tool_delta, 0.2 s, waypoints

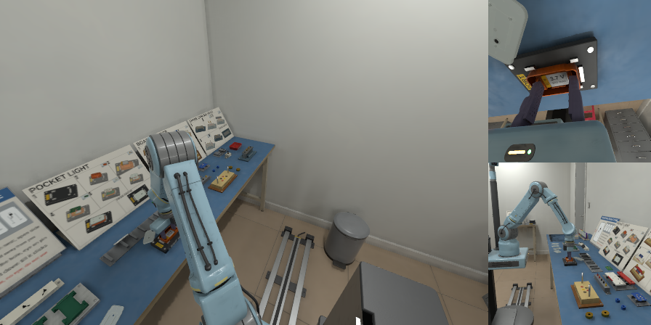R -312 651 519, -1 100 0, 45 1 89, 42. Base. Camera 691, 0 52 85, 100 0 0

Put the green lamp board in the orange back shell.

R508505483500503500500 B500500500
